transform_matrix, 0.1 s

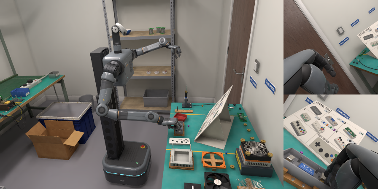R 557 -337 43, 51 7 -86, 86 1 51, 0, tips 23 44 81, 24 47 124, 6 44 75, -13 40 67. L 498 421 356, 37 -22 -90, -86 27 -42, 7, tips 16 -29 124, 25 -63 125, 6 -44 75, -13 -40 67. Base. Camera 646 -1534 910, -24 87 -44, 97 23 -8
right matrix: -0.041 0.859 0.510 0.557 0.998 0.008 0.068 -0.337 0.055 0.512 -0.857 0.043; gripper: 0.000; thumb: 0.023 0.044 0.081; index: 0.024 0.047 0.124; middle: 0.006 0.044 0.075; ring: -0.013 0.040 0.067
left matrix: -0.338 -0.864 0.373 0.498 -0.937 0.273 -0.216 0.421 0.085 -0.423 -0.902 0.356; gripper: 0.007; thumb: 0.016 -0.029 0.124; index: 0.025 -0.063 0.125; middle: 0.006 -0.044 0.075; ring: -0.013 -0.040 0.067
base: 0.000 0.000 0.000

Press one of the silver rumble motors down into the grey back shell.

right matrix: -0.041 0.859 0.510 0.557 0.998 0.008 0.068 -0.338 0.054 0.512 -0.858 0.030; thumb: 0.024 0.043 0.080; index: 0.023 0.047 0.124; ring: -0.013 0.040 0.068
left matrix: -0.338 -0.864 0.373 0.498 -0.937 0.273 -0.216 0.421 0.085 -0.422 -0.902 0.356; index: 0.025 -0.062 0.125; middle: 0.006 -0.044 0.074; ring: -0.013 -0.041 0.066
